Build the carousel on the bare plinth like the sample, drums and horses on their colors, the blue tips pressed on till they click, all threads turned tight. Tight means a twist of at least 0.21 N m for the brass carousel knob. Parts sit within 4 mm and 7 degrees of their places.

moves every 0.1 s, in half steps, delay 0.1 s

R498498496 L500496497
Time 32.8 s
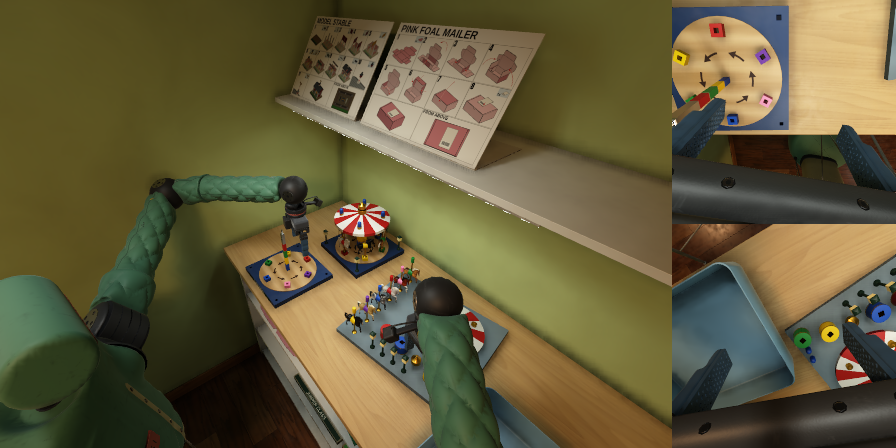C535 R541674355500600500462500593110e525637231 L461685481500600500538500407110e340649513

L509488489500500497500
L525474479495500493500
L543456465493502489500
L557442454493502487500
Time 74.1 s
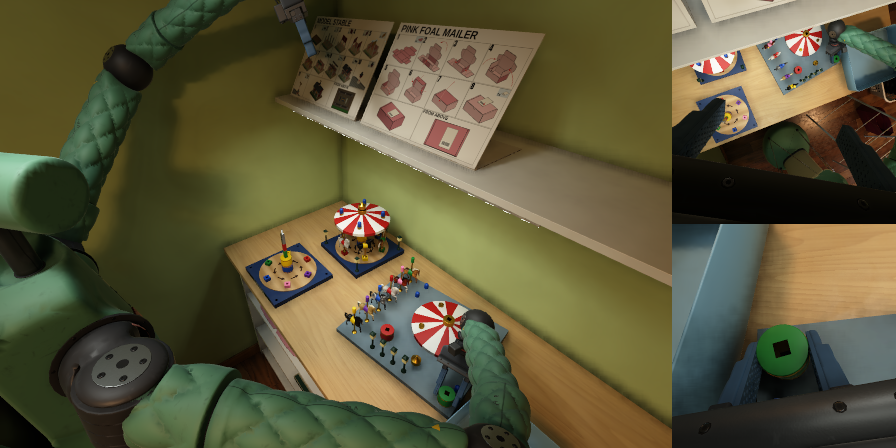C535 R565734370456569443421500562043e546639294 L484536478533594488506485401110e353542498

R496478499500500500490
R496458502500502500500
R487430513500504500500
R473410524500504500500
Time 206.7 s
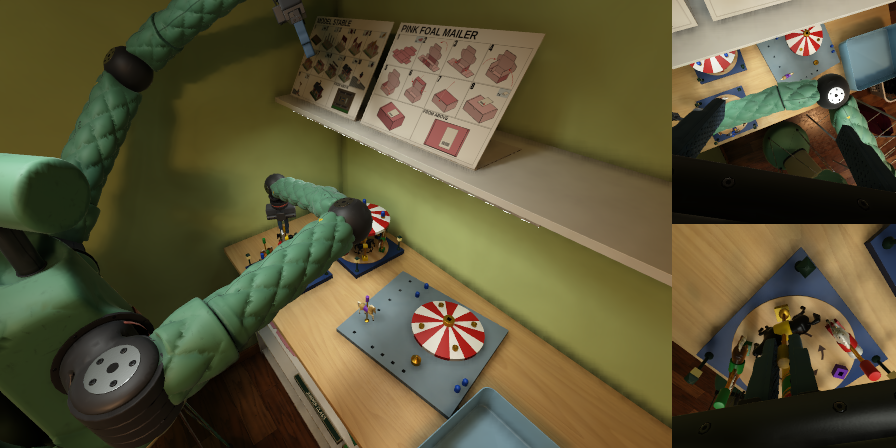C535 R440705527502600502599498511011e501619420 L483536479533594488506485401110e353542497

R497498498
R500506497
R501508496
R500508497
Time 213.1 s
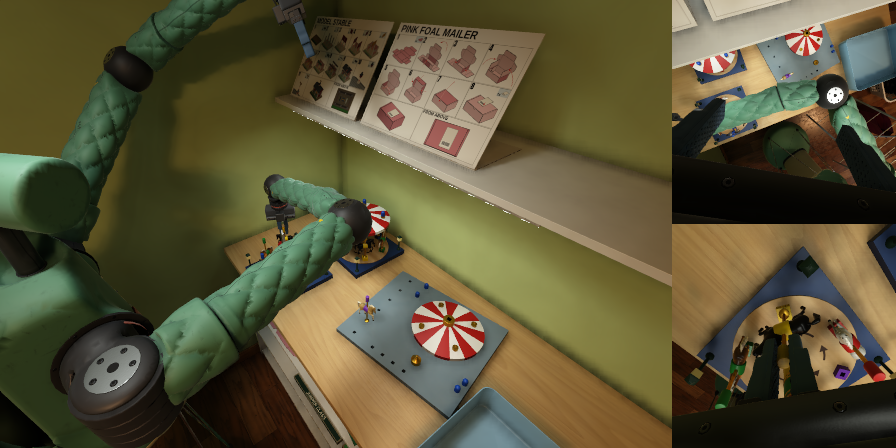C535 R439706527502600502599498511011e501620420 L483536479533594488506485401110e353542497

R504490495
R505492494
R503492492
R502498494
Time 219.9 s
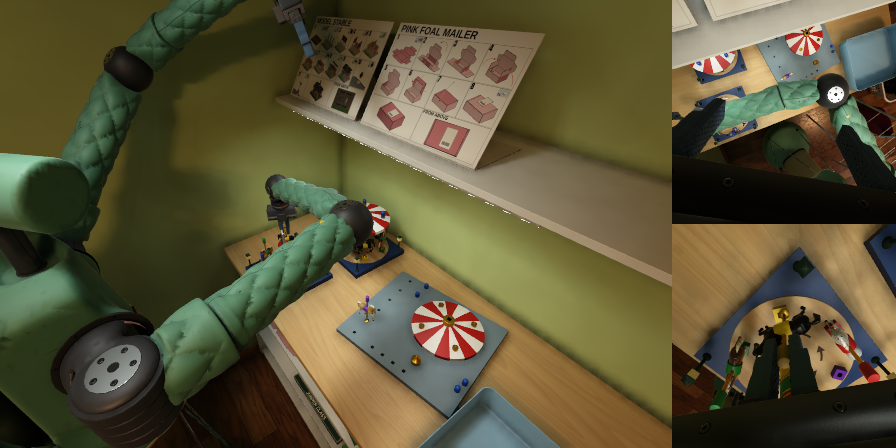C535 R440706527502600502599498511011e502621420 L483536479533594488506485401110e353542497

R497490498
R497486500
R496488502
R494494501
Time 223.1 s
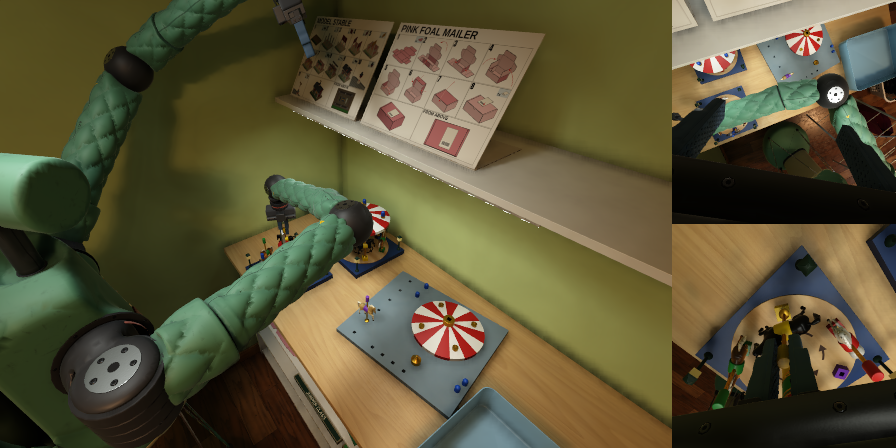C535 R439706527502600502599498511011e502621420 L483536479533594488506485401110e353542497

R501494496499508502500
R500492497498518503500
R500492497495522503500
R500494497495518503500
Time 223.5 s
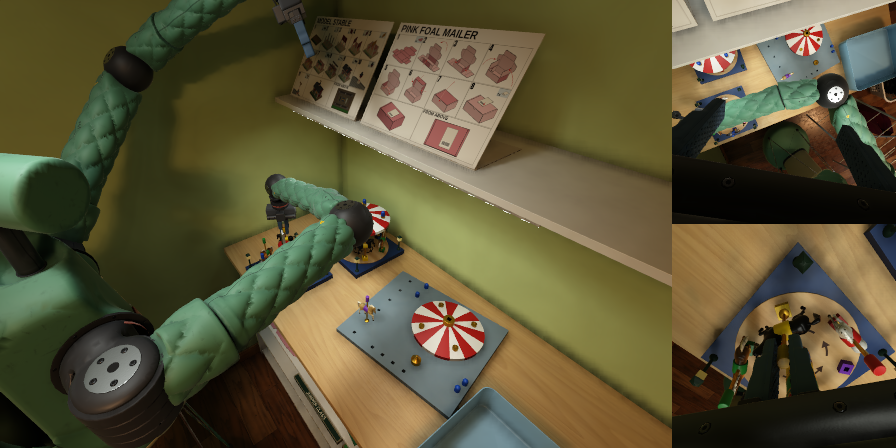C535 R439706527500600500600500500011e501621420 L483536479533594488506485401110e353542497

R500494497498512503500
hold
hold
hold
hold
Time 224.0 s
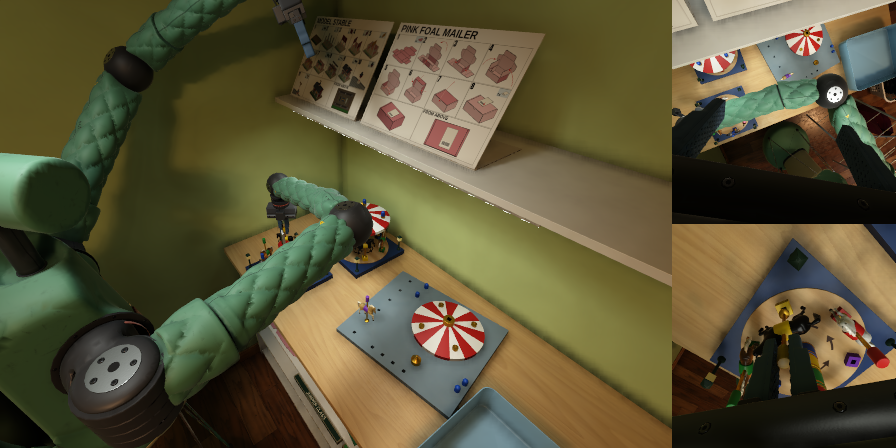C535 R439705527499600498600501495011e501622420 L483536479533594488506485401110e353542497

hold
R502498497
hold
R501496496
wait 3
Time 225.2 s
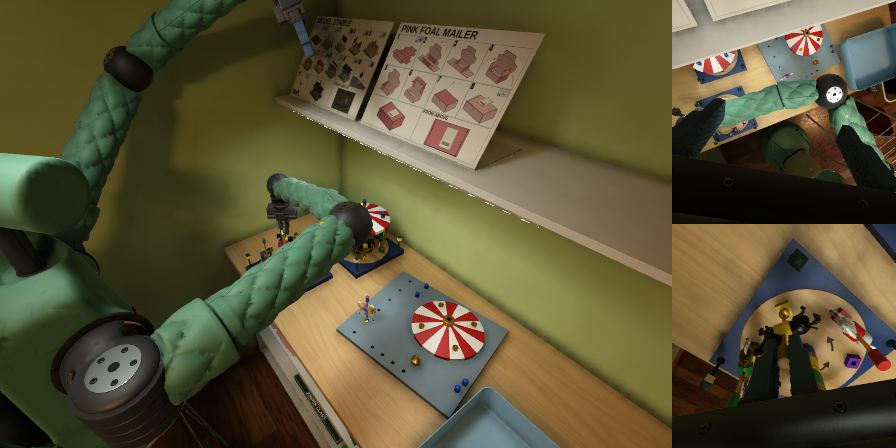C535 R439707527499600498600501495011e501622420 L483536479533594488506485401110e353542497

R501504496
R500504497
R500506497
R500506497
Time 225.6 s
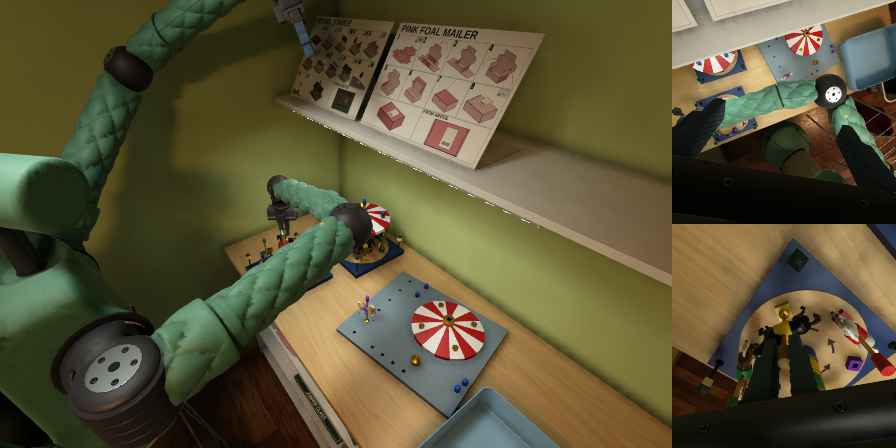C535 R440708527499600498600501495011e501623420 L483536479533594488506485401110e353542497

R500504497
R500502497
hold
hold
R501500496500500500519
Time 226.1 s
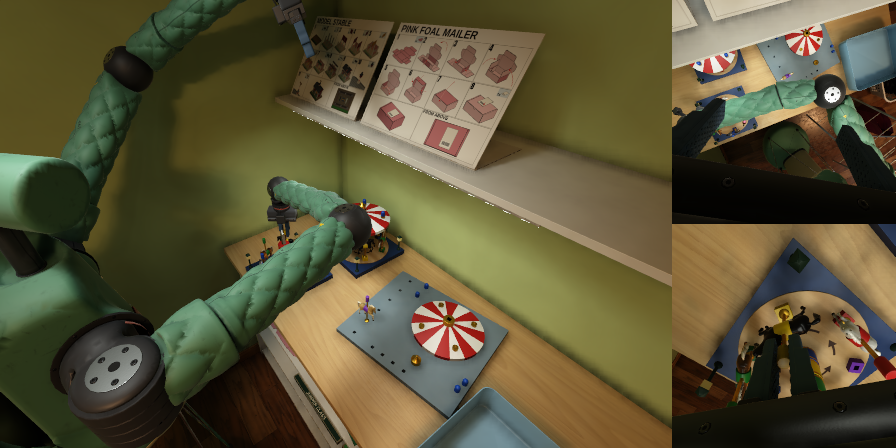C535 R440709527499600498600501495011e501624420 L483536479533594488506485401110e353542497

hold
hold
R498498496
R498488496
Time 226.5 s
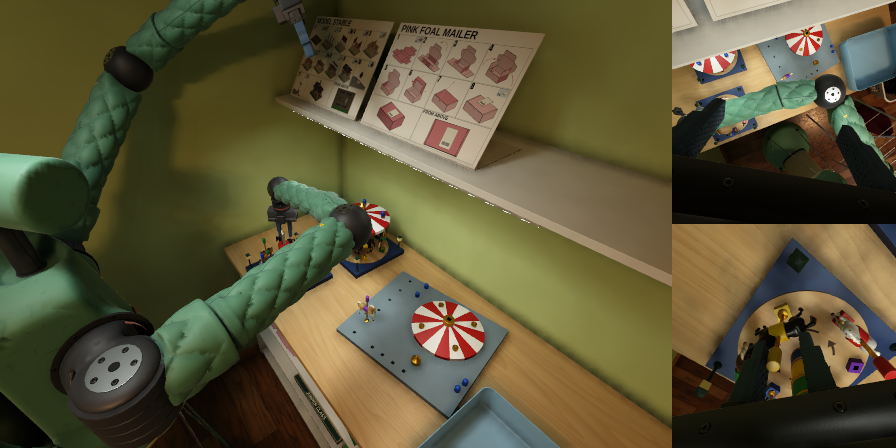C535 R440710527499600498600501495030e501624420 L483536479533594488506485401110e353542497

R498468496
R503440492500502500500
R511416486500506500500
R528416468501510498500
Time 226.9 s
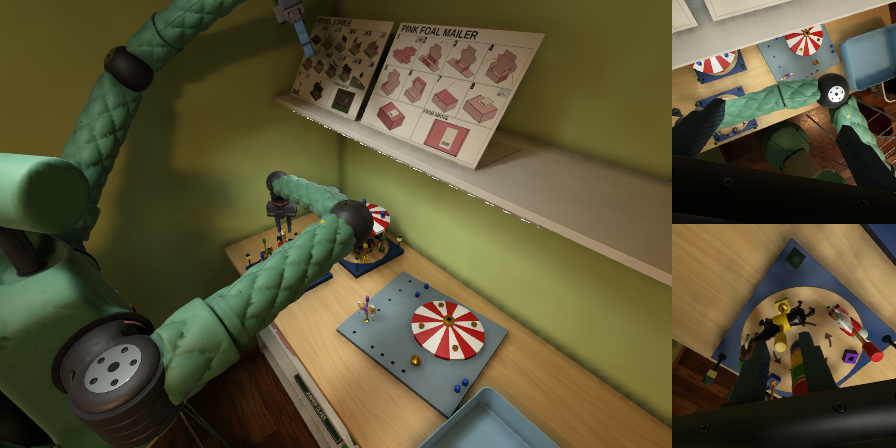C535 R440701526499600498600501494030e502621420 L483536479533594488506485401110e353542497

R546440445500514500500
R560466428500518500500
R569488419500518500500
R571502421500518500500e557498431
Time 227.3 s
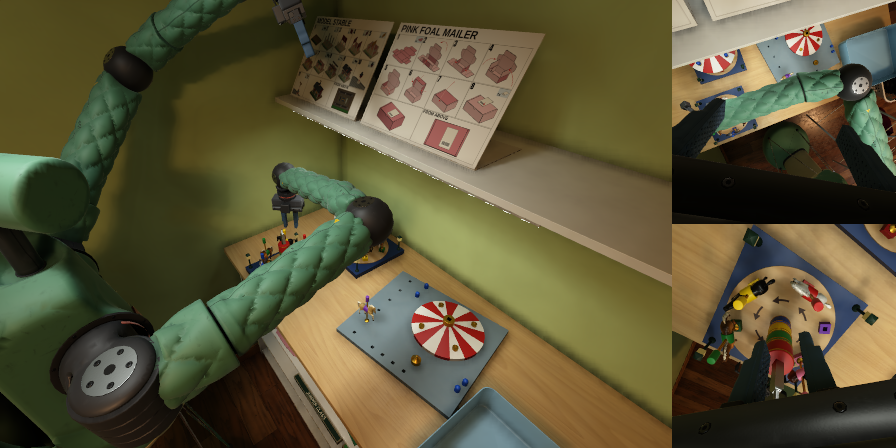C535 R451690514499600499598501482030e512612409 L483536478533594488506485401110e353542497

R571504421500518500500
R567502418500518500500
R567502418500518500500
R569502419498518499500
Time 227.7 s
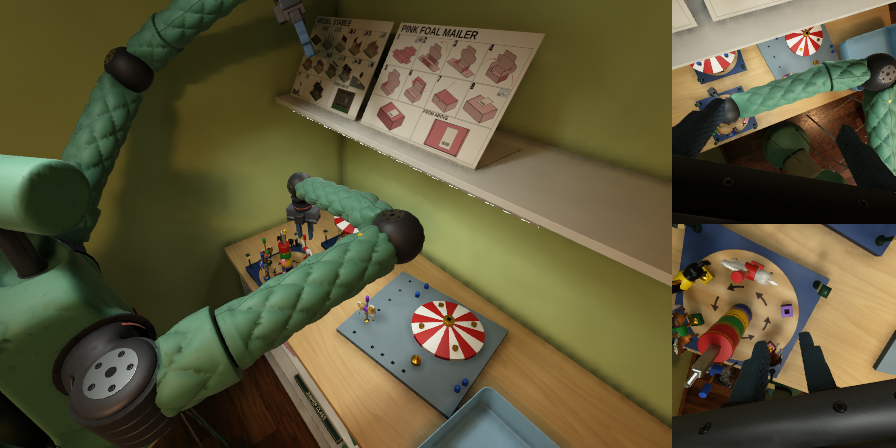C535 R468692495499600500595501468030e528610387 L483536479533594488506485401110e353542497

R571502421498518499500
R569504419500516500500e542506418
R568506421500516500500e537502417
R569504419500518500500
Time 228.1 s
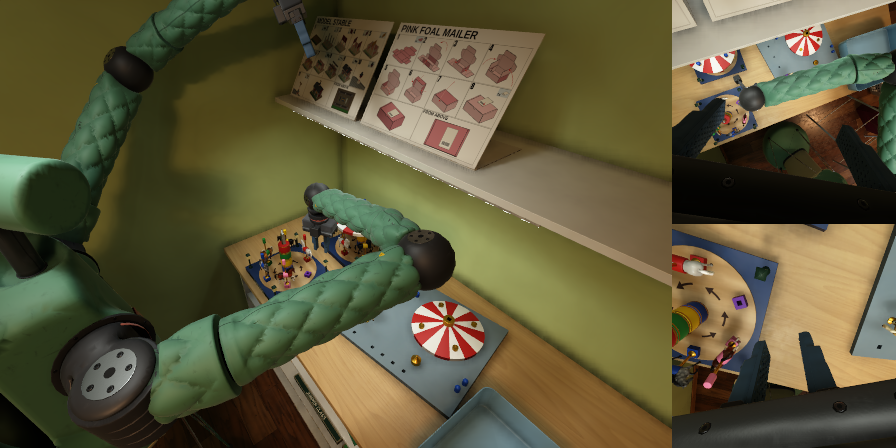C535 R483693478499600500590501456030e538609367 L483536478533594488506485401110e353542497

R567504418498518499500
R568502421498518499500
R568502421498518499500
R569502419500518500500e520508414
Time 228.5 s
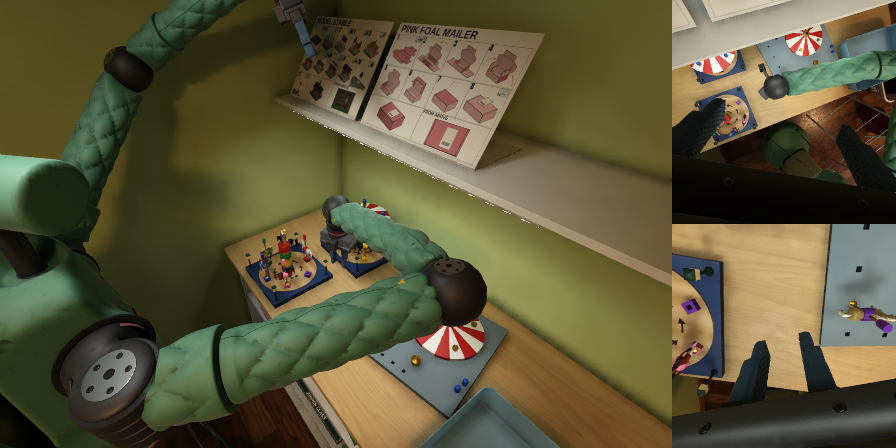C535 R497694463500600500584500445030e543610352 L483536478533594488506485401110e353542497

R568502421500518500500e516506416
R564508426498518499500e512514423
R560522428498516499500e510522426
R546534445500514500500e506526451
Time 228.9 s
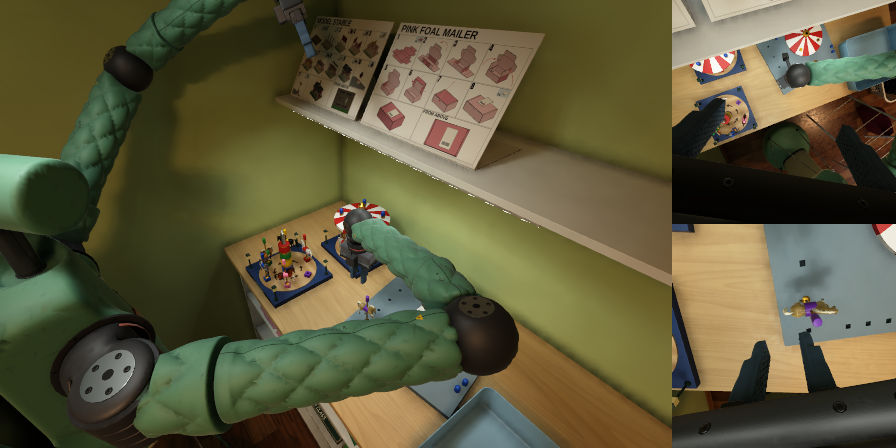C535 R512696446500600500576500434030e547611330 L484536478533594488506485401110e353542498

R525542469500510500500e502524484
R509536489e502522504
R498516499
hold
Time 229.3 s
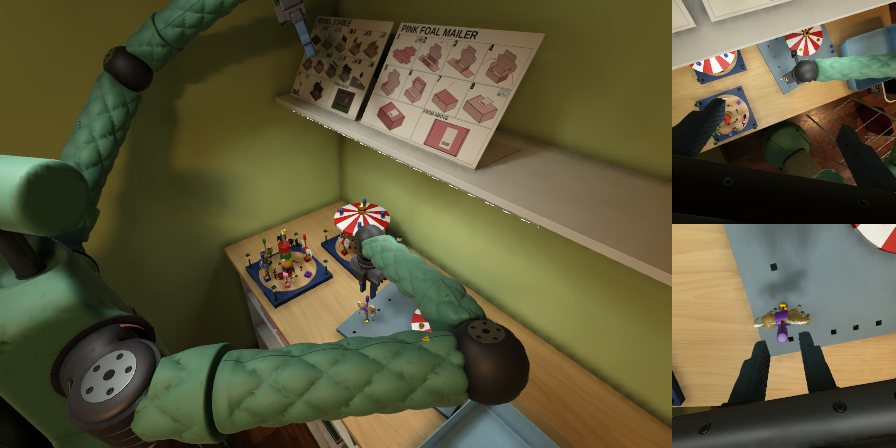C535 R517705440499600500572500430030e548616322 L484536478533594488506485401110e353542498

R496496499
hold
hold
L496498499
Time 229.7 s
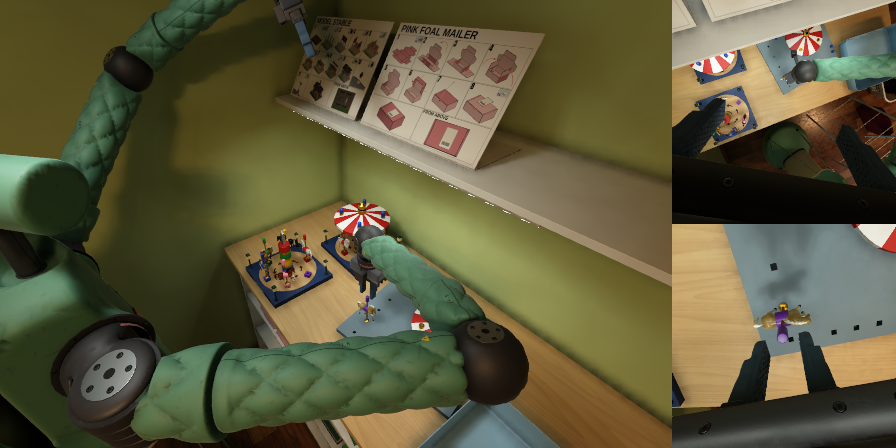C535 R517704440500600500572500430030e548616321 L483536478533594488506485401110e353542498

R496498502
R495498503
hold
hold
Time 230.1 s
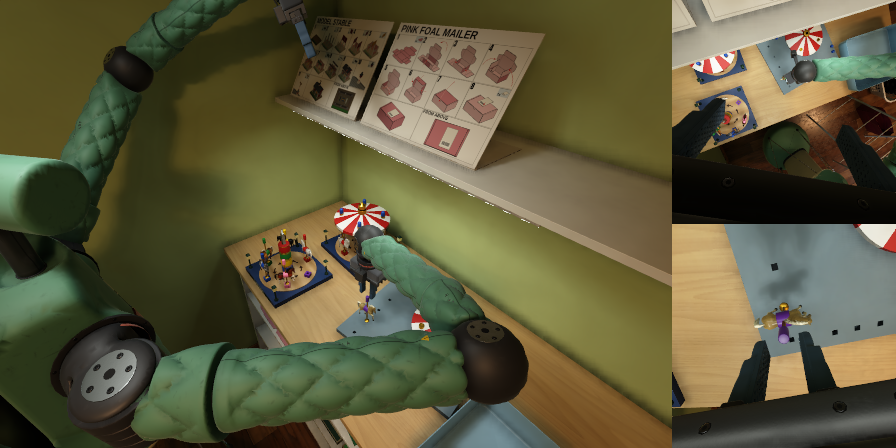C535 R517705440500600500572500430030e548616322 L483536478533594488506485401110e353542498

hold
R498516499
R498534499500502497500
R499538502
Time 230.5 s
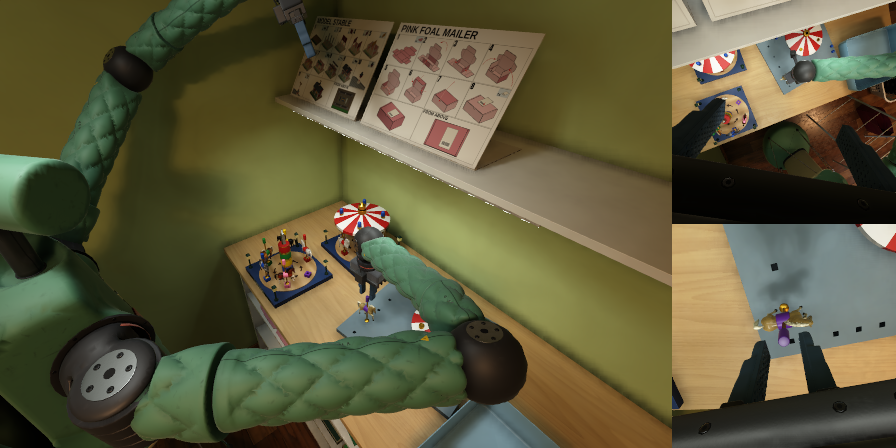C535 R517708440500600500572500430030e548616322 L483536478533594488506485401110e353542498

R499530502
R497516500
hold
hold
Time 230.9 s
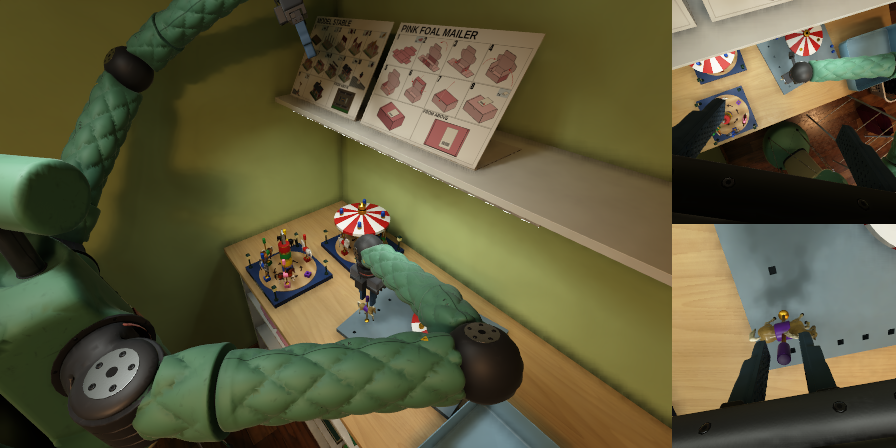C535 R517713440501600500571499430030e548620324 L484536478533594488506485401110e353542498

R497496498500500500470
hold
hold
hold
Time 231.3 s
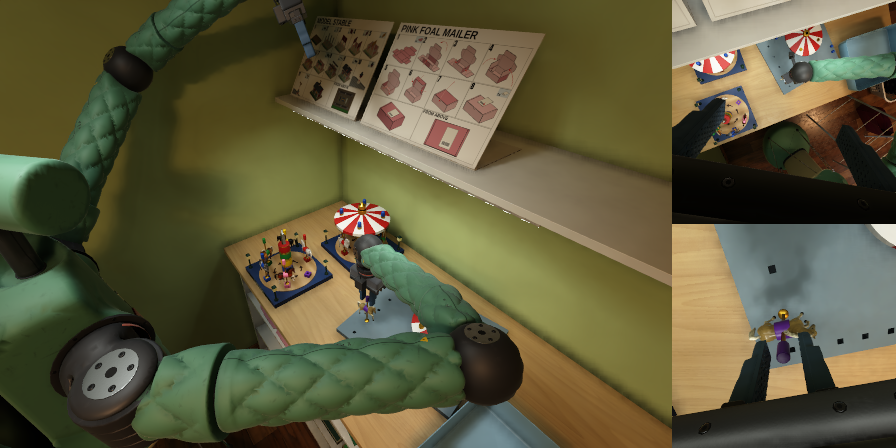C535 R517713440500600500571500430018e548620324 L483536478533594488506485401110e353542498

R497496500
hold
R497494500
R497478500
R493460502500498500500
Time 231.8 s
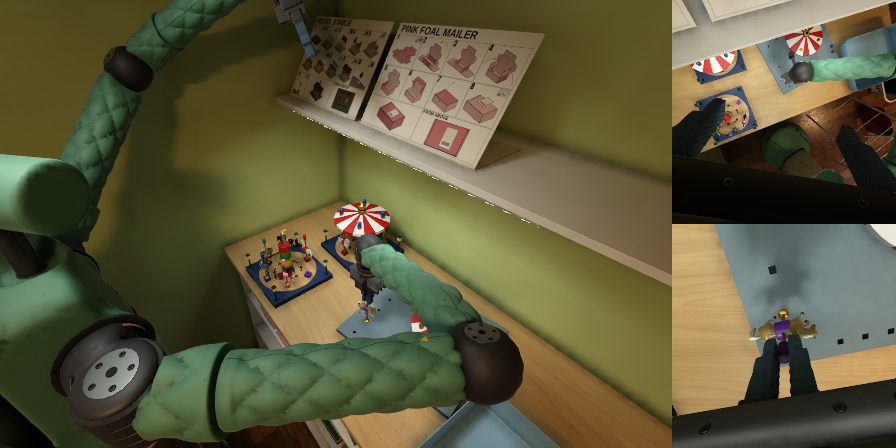C535 R517713440500600500571499430011e548620324 L483536478533594488506485401110e353542498

R482458514500484500500e497482526
R470464528500472500500
R463474537500466500500
R459484539500462500500
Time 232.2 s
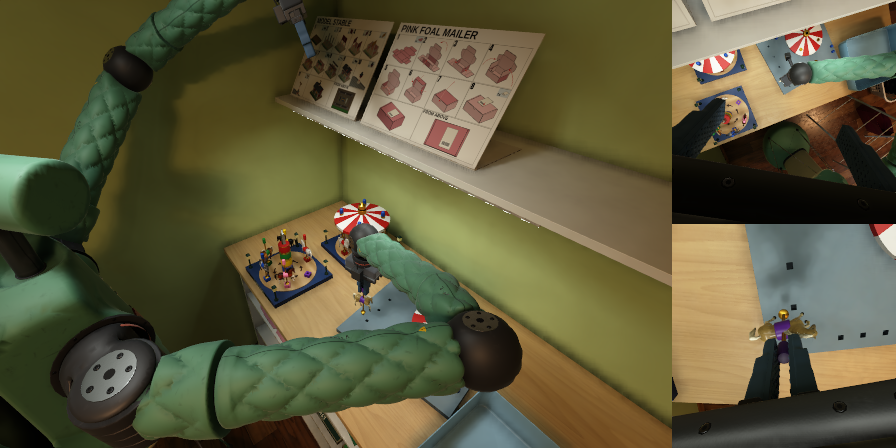C535 R512704445500600500582500443011e548615329 L483536478533594488506485401110e352542498

R456488539500460500500
R457488538500462500500
R457486538500462500500
R456486539501460498500e489496563
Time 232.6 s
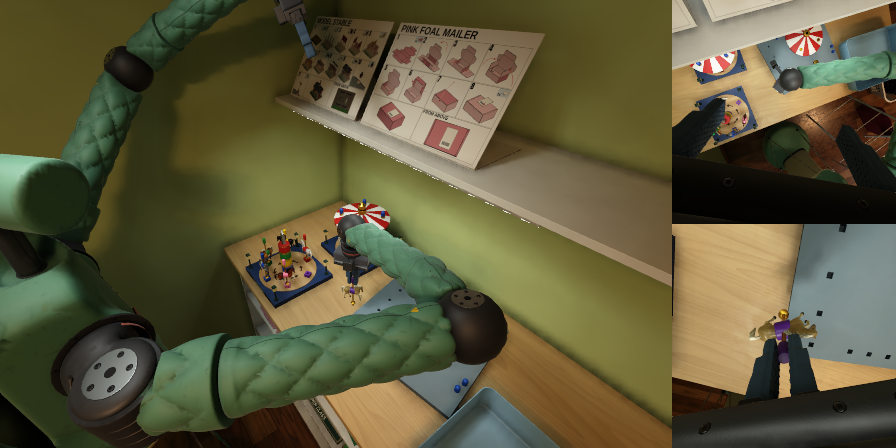C535 R505703453500600500594500466011e547615337 L484536478533594488506485401110e353542498

R458488540501460498500
R458488540500462500500
R458488540500462500500
R458488540500462500500
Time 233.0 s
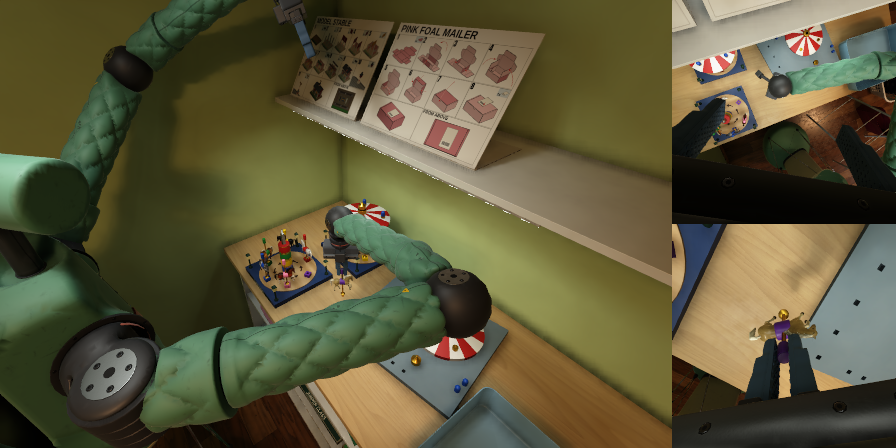C535 R495701463501600500600499499011e544613351 L483536478533594488506485401110e353542498

R459488539500462500500
R457488538500462500500e482500558
R457488538500462500500
R456486539500462500500
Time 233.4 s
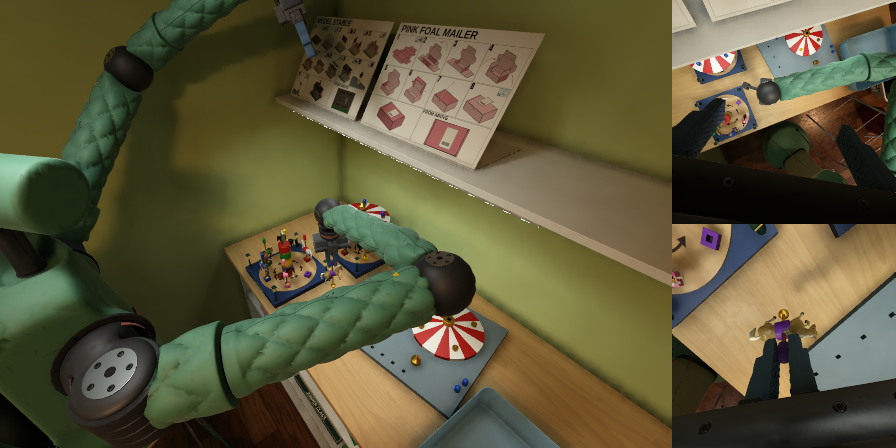C535 R486699471501600500596499528011e540612362 L483536478533594488506485401110e353542498

R458486540500462500500
R458488540500460500500
R459488539500460500500
R459488539500462500500
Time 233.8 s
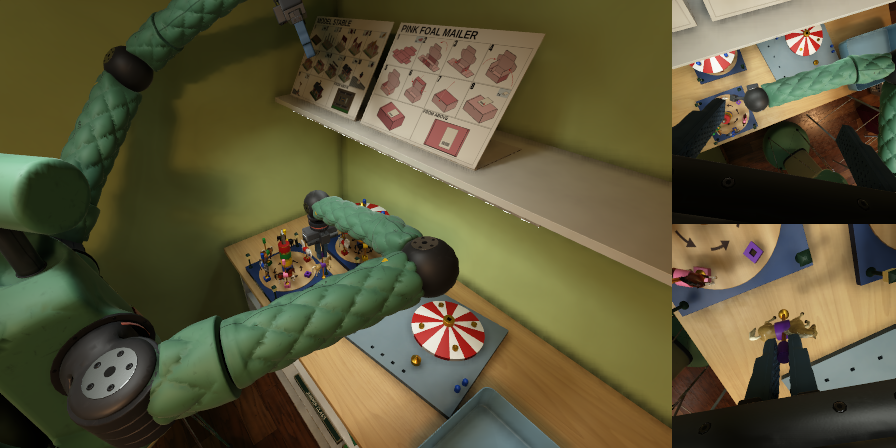C535 R477697480501600500584500555011e536612372 L483536478533594488506485401110e353542498

R459488539500462500500e474504556
R457490538500462500500
R457490538503462500500
R459494536503462500500
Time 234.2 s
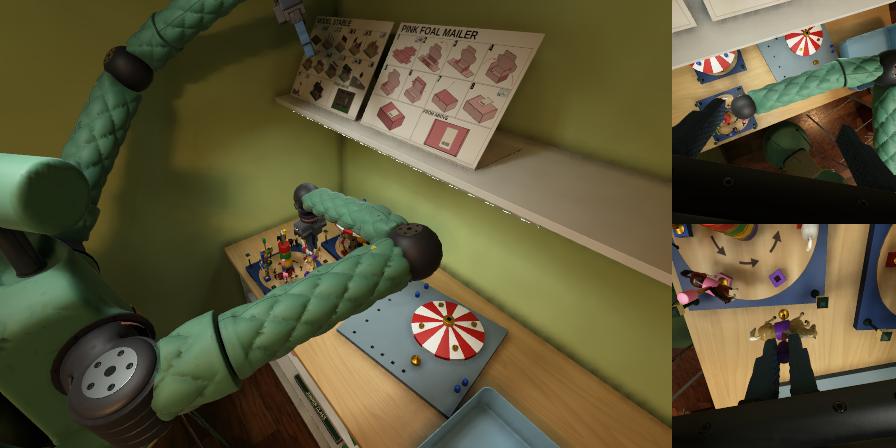C535 R470695488501600500567500574011e532612380 L483536478533594488506485401110e353542498

R467510532500462500500
R473528524500464500500
R483538512500474500500
R493534505500486500500
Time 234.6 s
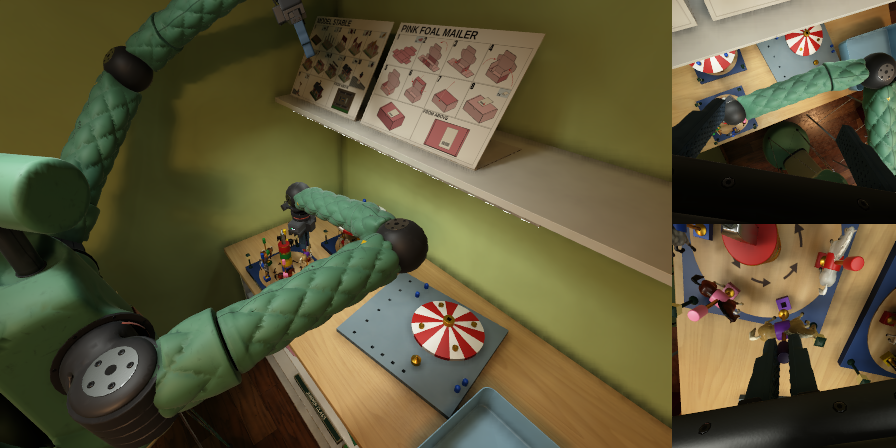C535 R463699495501600500544500590011e528615389 L483536479533594488506485401110e353542498

R498520499
hold
hold
hold
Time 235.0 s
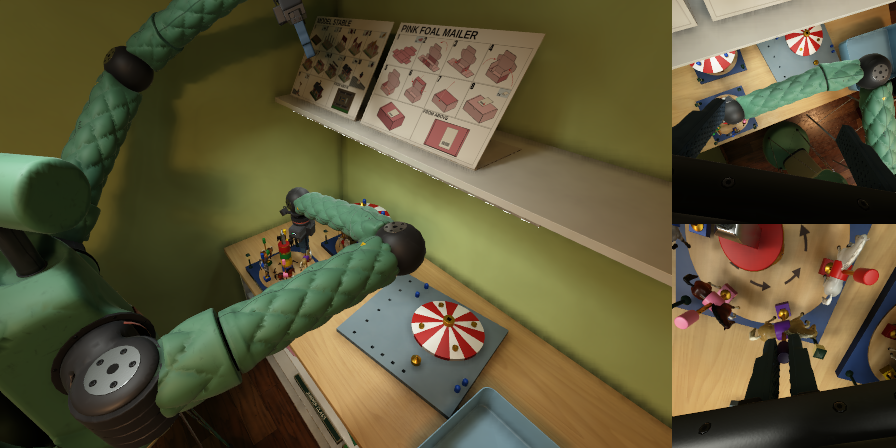C535 R463703495501600500541500591011e527618391 L483536478533594488506485401110e353542498

hold
hold
R501498498
R502498497
R501496496
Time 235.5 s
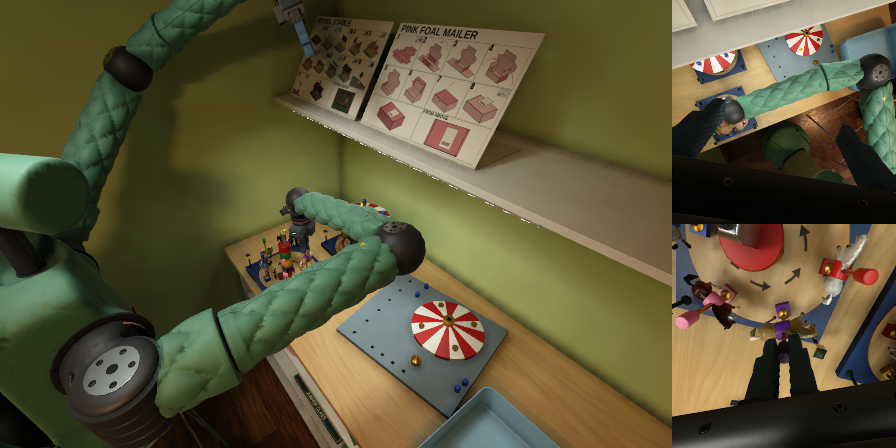C535 R463703495501600500541500591011e527618390 L483536479533594488506485401110e353542498

hold
hold
hold
R500498497
R498500496
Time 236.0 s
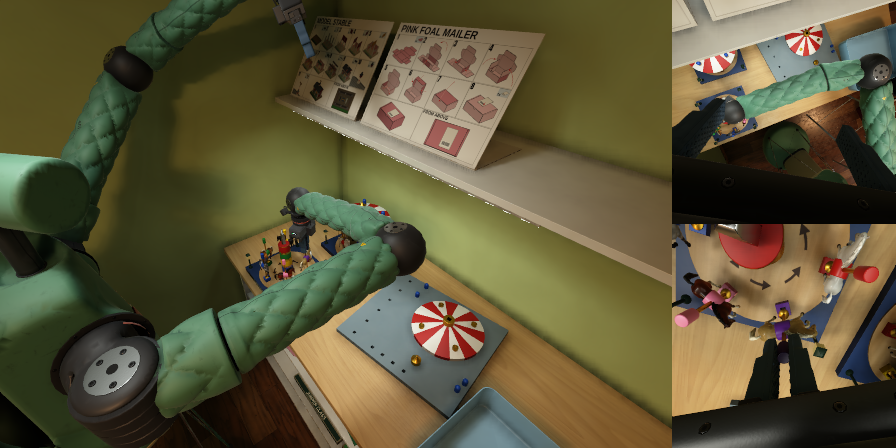C535 R463703495501600500541500591011e527618390 L483536478533594488506485401110e353542498

R498504496
R498506496
R500506497
R498506499
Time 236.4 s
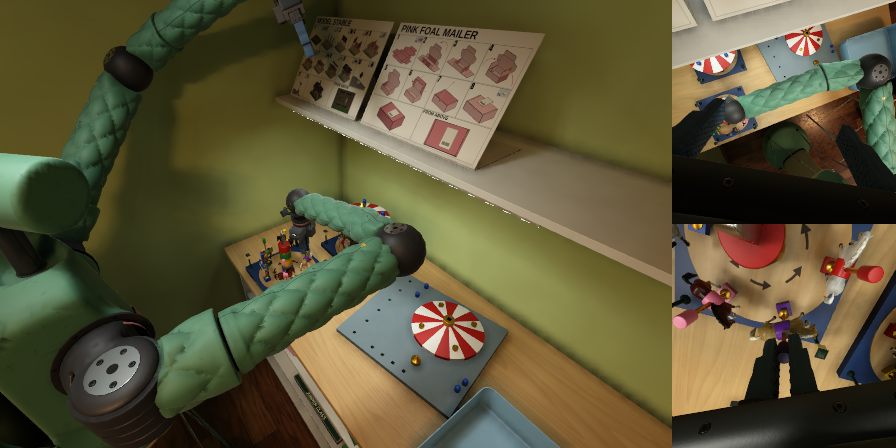C535 R463705495501600500541500591011e527618390 L483536479533594488506485401110e353542498

R498508499
R500508497
R500506497
R500506497
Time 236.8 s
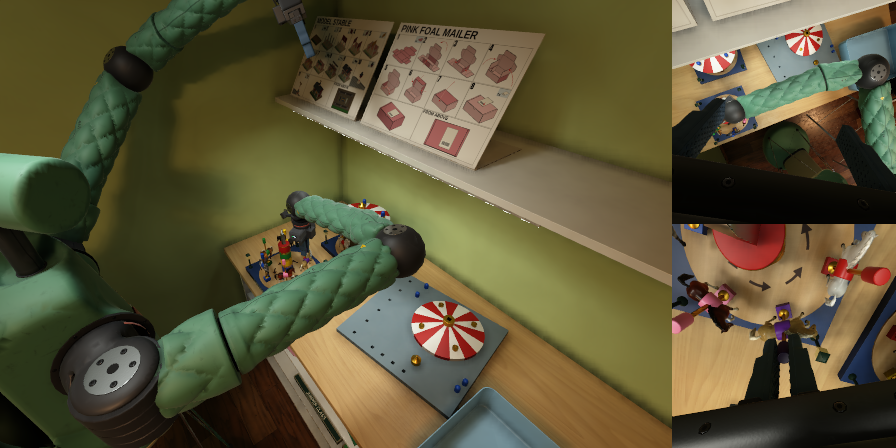C535 R463707495500600500541500591011e527620390 L483536479533594488506485401110e353542498

R500506497
hold
hold
hold
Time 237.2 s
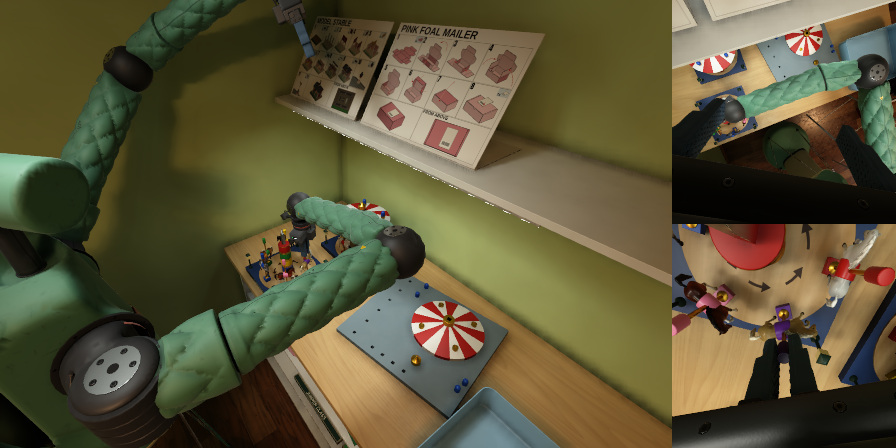C535 R463708495500600500541500591011e527620391 L483536478533594488506485401110e353542498

R500498497
hold
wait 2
R500496497
hold
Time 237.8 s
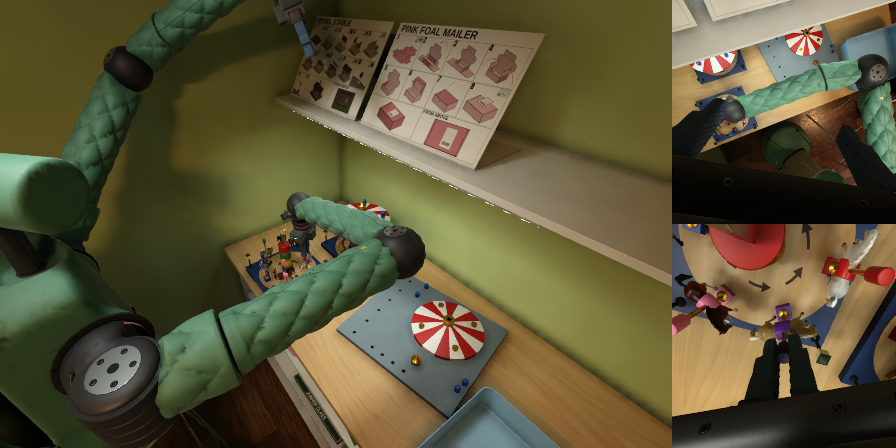C535 R463708495500600500541500591011e527620390 L483536479533594488506485401110e353542498

hold
hold
R500496497500500500519
hold
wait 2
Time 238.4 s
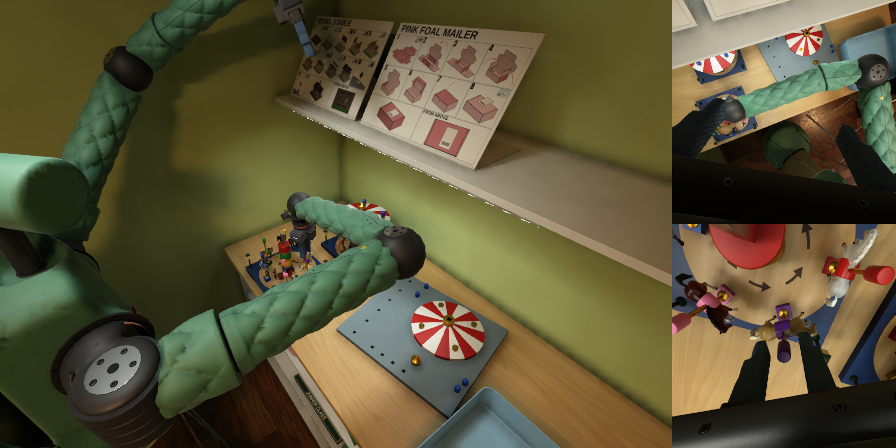C535 R463708495500600500541500591030e527620390 L483536478533594488506485401110e353542498

hold
R498488499
R498470499
R509444495
R526422490
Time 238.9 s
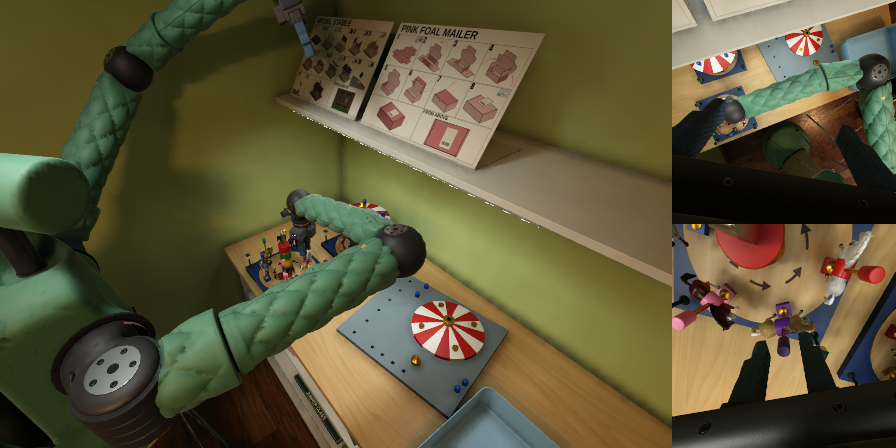C535 R464702495500600500541500591030e528617389 L483536479533594488506485401110e353542498

R552438483
R578480475
R595514471e527516453
R596528472
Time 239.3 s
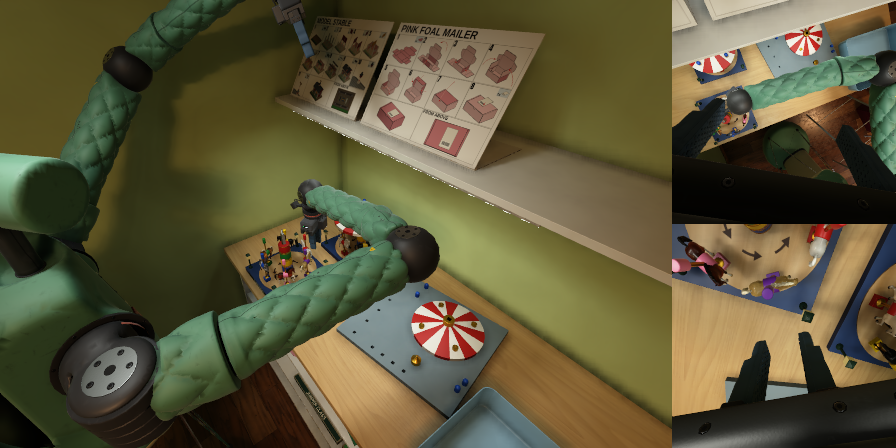C535 R476695491500600500541500591030e532614382 L483536478533593488506485401110e353542498

R596532472
R594532472
R595534471
R594534472
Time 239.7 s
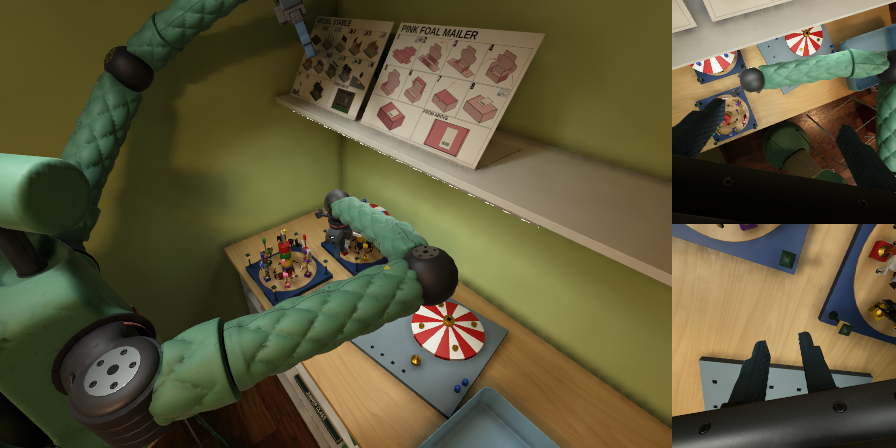C535 R500703485500600500541500591030e539619367 L483536478533594488506485401110e353542498

R594534472498498499500e513526467
R591532472e510524475
R596534472e509524476
R592534474e507528478
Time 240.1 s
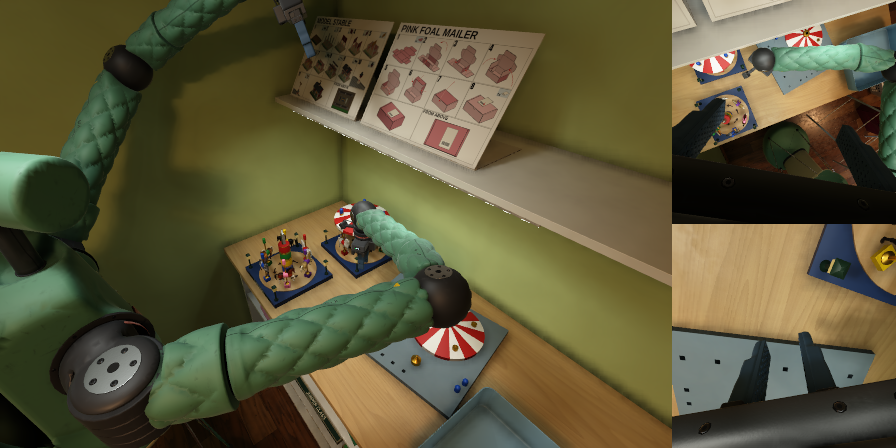C535 R519711479500600499540501592030e542622360 L483536478533594488506485401110e352542498

R592530474e507528478
R592530474e504526485
R592532474
R591534472
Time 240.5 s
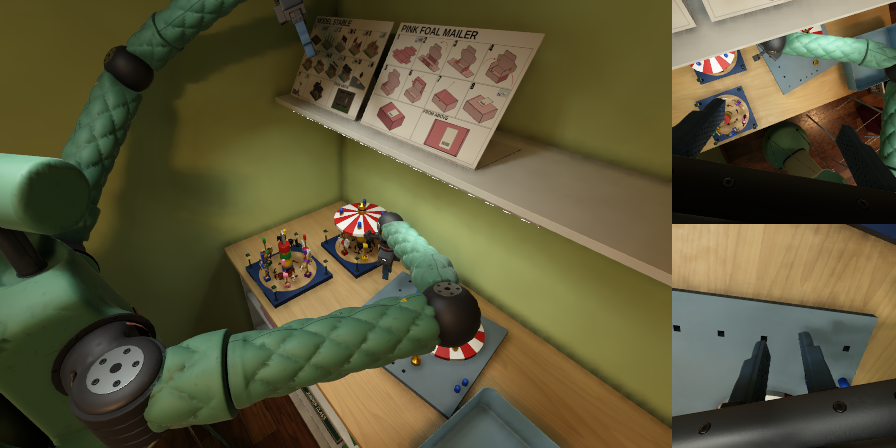C535 R542719473500600499540501592030e544627351 L484536478533594488506485401110e352542498

R591532472
R587530474
R572524480
R552516485
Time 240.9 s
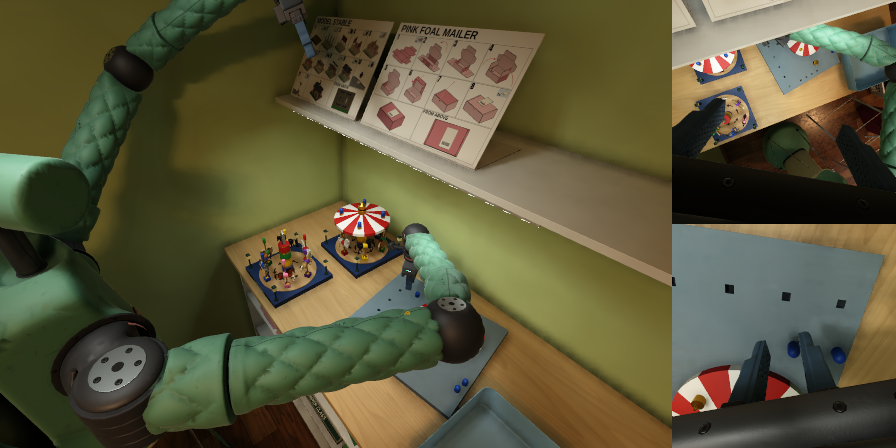C535 R560726468500600499540501592030e545631348 L484536478533594488506485401110e352542498

R527508491
hold
hold
hold
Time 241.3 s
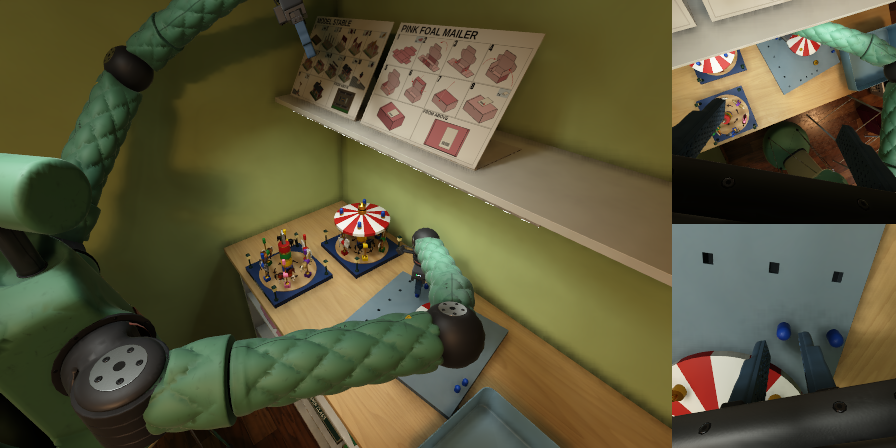C535 R565728467500600499540500592030e545633347 L483536478533594488506485401110e352542498

hold
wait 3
R494494501
hold
hold
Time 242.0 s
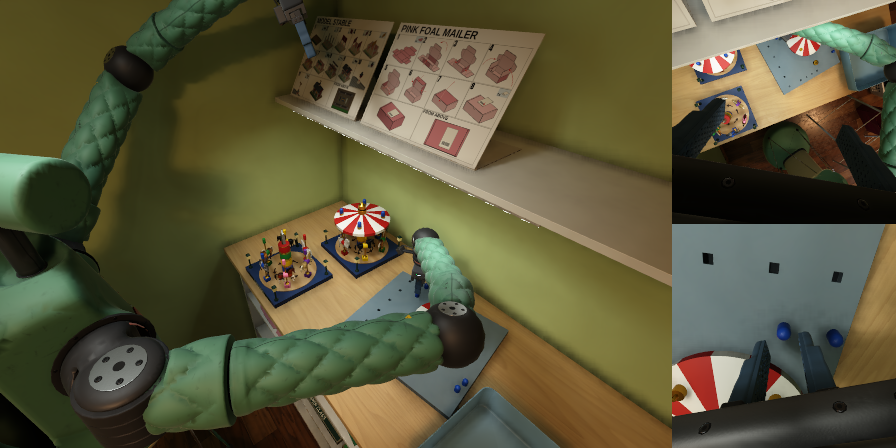C535 R565728467500600499540500592030e545633347 L484536478533594488506485401110e352542498

hold
R498516499
R498536499502500501500
R497538500e492528527
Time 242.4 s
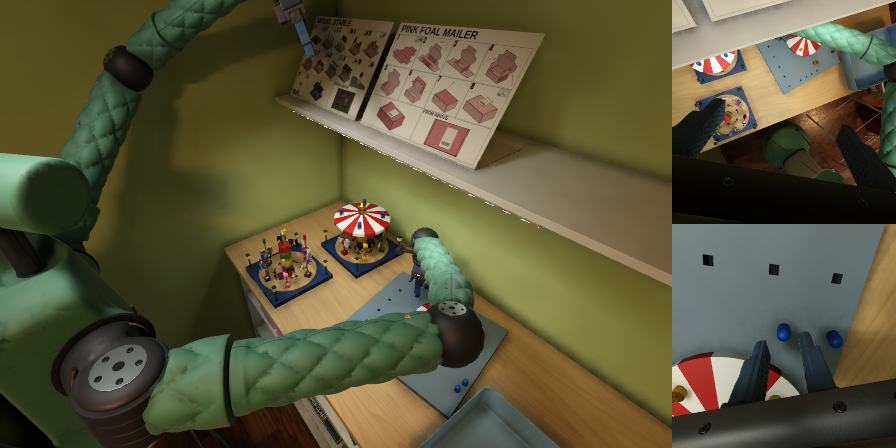C535 R565729467500600500540500592030e545634347 L483536478533594488506485401110e352542498

R497528500
R496514499
R496502499
hold
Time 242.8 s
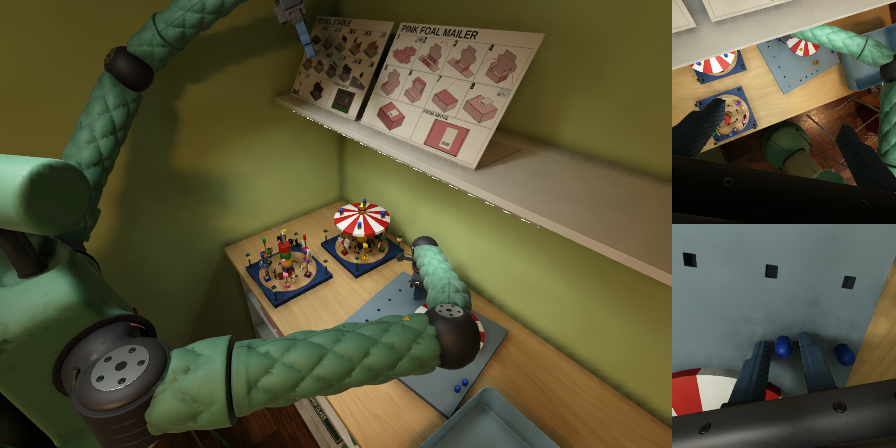C535 R565737467499600500540500592030e545637348 L484536478533594488506485401110e352542498

R496496499500500500470
hold
R497496500
hold
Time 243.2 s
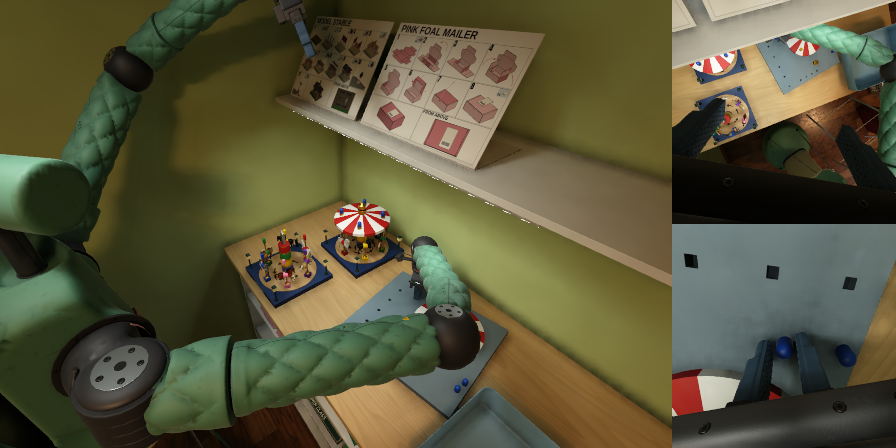C535 R565737467499600500540500592015e545637348 L483536478533594488506485401110e352542498

R497494500
R498482499
R498466493
R494450472
